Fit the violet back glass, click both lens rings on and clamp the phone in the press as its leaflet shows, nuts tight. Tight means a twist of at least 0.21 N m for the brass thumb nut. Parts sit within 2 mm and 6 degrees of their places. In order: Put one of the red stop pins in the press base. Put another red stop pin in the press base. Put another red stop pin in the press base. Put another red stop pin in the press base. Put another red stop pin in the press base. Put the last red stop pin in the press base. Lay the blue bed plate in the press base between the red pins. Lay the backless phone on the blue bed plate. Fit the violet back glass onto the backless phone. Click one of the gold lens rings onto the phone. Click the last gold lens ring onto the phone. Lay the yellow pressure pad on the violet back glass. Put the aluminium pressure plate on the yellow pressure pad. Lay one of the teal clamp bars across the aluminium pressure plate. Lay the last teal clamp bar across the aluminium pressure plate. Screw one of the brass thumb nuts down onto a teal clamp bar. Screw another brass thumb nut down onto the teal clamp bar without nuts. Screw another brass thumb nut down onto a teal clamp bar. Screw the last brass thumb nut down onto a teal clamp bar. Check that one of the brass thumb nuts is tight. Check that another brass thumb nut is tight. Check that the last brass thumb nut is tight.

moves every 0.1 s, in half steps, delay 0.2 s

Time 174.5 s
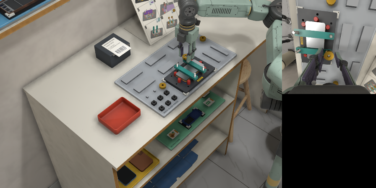C547 R536785570500600500410500543035e625740573

R500500500499378498500e500498500
R502500499499374498500e498502501
R499500498500374500500e502498499
R500500500500394500487e500502500
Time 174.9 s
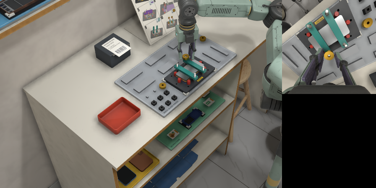C547 R536785570500600500410500456035e625741574

R500500500500478500500
R500500500500566500500e504478494
R500500500500614500500e508460488
R500500500500626500500
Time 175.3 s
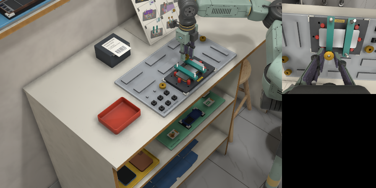C547 R536785570500600500422500437028e625739573

R500500500500622500500e504460485
R500500500500622500500
R500500500502626499500e502486495
R500500500502624499500
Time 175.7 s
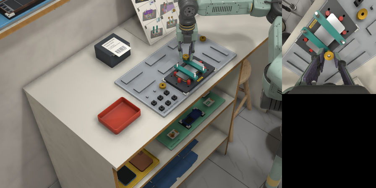C547 R536785570500600500402500522027e626731570

R501500502500622500500e501504502
R501500502501624502500e501504502
R501500502502626499500e499506503
R501500502502624499500
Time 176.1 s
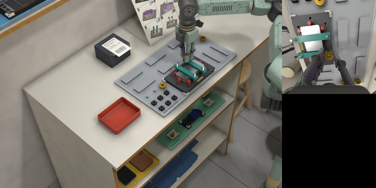C547 R536785570500600500457500590027e626731570

R501500502502626499500e500502500
R501500502502626499500
R501500502502622499500e501504502
R501500502502624499500
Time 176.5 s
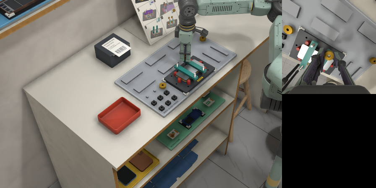C547 R536785570500600499543501590027e626731570

R501500502502624499500e499506503
R502500499502624499500
R502500499502624499500e499506503
R502500499502624499500
